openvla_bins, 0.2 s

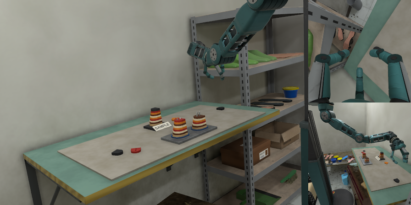R 356 -152 1619, 48 70 53, -61 70 -37, 59, tips 0 -38 152, 33 19 152, -33 19 152. Base. Camera 409, -11 -97 -20

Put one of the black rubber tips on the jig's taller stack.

132 131 130 114 123 126 102 128 128 128 128 128 128 128 128 128 128 128 128
